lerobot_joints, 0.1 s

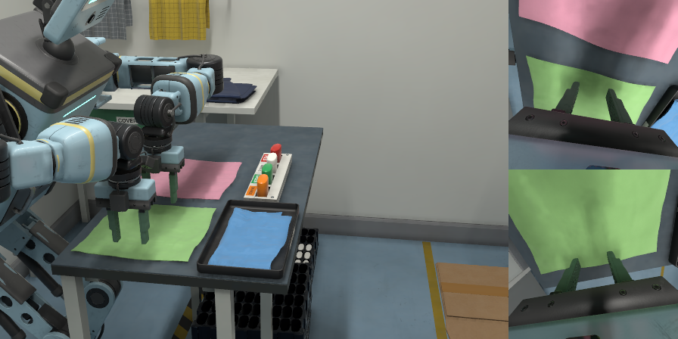R joints 138 61 -107 136 -89 81 -16, 380 -244 39, 1 0 -100, 100 1 1, 50. L joints 124 7 -92 109 90 -88 13, 379 -44 37, 0 0 -100, 100 1 0, 50. Torso joints 301. Base. Camera 843 -1302 642, -17 91 -38, 98 18 -2
{"right_j1.pos": 137.7, "right_j2.pos": 60.7, "right_j3.pos": -107.3, "right_j4.pos": 135.8, "right_j5.pos": -89.4, "right_j6.pos": 81.3, "right_j7.pos": -16.3, "right_grip.pos": 46, "left_j1.pos": 124.1, "left_j2.pos": 6.9, "left_j3.pos": -91.9, "left_j4.pos": 109.3, "left_j5.pos": 89.6, "left_j6.pos": -88.1, "left_j7.pos": 12.9, "left_grip.pos": 46, "t1.pos": 300.7, "forward.pos": 0.0, "left.pos": 0.0, "turn_left.pos": 0.0}

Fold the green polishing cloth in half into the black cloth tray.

{"right_j1.pos": 135.4, "right_j2.pos": 60.4, "right_j3.pos": -108.3, "right_j4.pos": 135.7, "right_j5.pos": -92.4, "right_j6.pos": 80.1, "right_j7.pos": -15.7, "right_grip.pos": 46, "left_j1.pos": 122.3, "left_j2.pos": 6.9, "left_j3.pos": -93.3, "left_j4.pos": 108.6, "left_j5.pos": 88.0, "left_j6.pos": -87.1, "left_j7.pos": 12.4, "left_grip.pos": 46, "t1.pos": 300.5, "forward.pos": 0.0, "left.pos": 0.0, "turn_left.pos": 0.0}
